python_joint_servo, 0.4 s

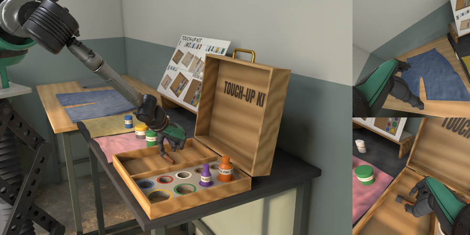R joints 92 104 -137 94 -32 9 137, 306 -532 52, 10 30 -95, 95 -32 0, 14, tips 15 26 125, 15 67 125, 6 44 74, -10 40 66, -22 39 59. L joints 67 71 -48 116 -112 82 -141, 479 287 384, 0 0 -100, -100 1 0, 96, tips 15 12 123, 21 -106 124, 4 -106 125, -13 -107 122, -28 -104 102. Torso joints 387. Base. Camera -451 -1261 509, 70 64 -31, 66 -75 -3
right.servo_j([1.599, 1.818, -2.384, 1.640, -0.559, 0.165, 2.398])
right.gripper.move(0.014)
right.move_thumb(0.015, 0.026, 0.125)
right.move_index(0.015, 0.067, 0.125)
right.move_middle(0.006, 0.044, 0.074)
right.move_ring(-0.010, 0.040, 0.066)
right.move_little(-0.022, 0.039, 0.059)
left.servo_j([1.173, 1.237, -0.841, 2.027, -1.963, 1.433, -2.454])
left.gripper.move(0.096)
left.move_thumb(0.015, 0.012, 0.123)
left.move_index(0.021, -0.106, 0.124)
left.move_middle(0.004, -0.106, 0.125)
left.move_ring(-0.013, -0.107, 0.122)
left.move_little(-0.028, -0.104, 0.102)
torso.move(0.387)
base.move(0.000, 0.000, 0.000)

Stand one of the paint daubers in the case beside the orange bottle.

right.servo_j([1.749, 1.781, -2.571, 1.478, -0.067, 0.354, 1.952])
right.move_index(0.015, 0.067, 0.126)
right.move_little(-0.021, 0.039, 0.059)
left.servo_j([1.172, 1.238, -0.841, 2.028, -1.964, 1.432, -2.453])
